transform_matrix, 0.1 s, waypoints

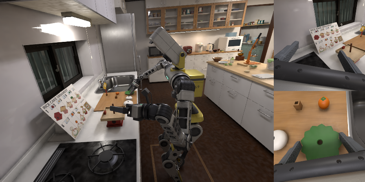R 455 -446 39, 67 21 -71, 30 -95 0, 105. L 399 412 317, 88 -46 -7, -45 -81 -37, 110. Base. Camera 285 965 622, 6 -92 -38, -100 -3 -7
right matrix: 0.681 0.297 0.669 0.455 0.209 -0.955 0.211 -0.446 0.702 -0.004 -0.713 0.039; gripper: 0.105
left matrix: -0.116 -0.455 0.883 0.399 -0.354 -0.812 -0.465 0.412 0.928 -0.367 -0.066 0.317; gripper: 0.110
base: 0.000 0.000 0.000

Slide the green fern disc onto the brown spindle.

right matrix: 0.676 0.296 0.675 0.464 0.213 -0.955 0.206 -0.406 0.705 0.005 -0.709 0.109; gripper: 0.095
left matrix: -0.119 -0.458 0.881 0.400 -0.353 -0.810 -0.469 0.412 0.928 -0.367 -0.066 0.317
